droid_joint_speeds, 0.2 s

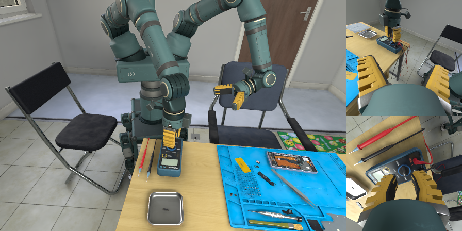R joints -23 70 -14 68 -8 48 -38, 647 12 825, 0 0 -100, -87 49 0, 32. L joints 6 53 -34 100 74 87 21, 535 229 903, 19 -93 -31, -98 -21 0, 87. Torso joints 94. Camera 1156 -97 1272, -81 17 -56, 18 98 4

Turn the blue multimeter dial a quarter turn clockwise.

[0.01, 0.03, 0.00, -0.01, 0.00, -0.03, 0.00, 0.84, 0.00, 0.00, 0.00, 0.00, 0.00, 0.00, 0.00, 0.01, 0.000]
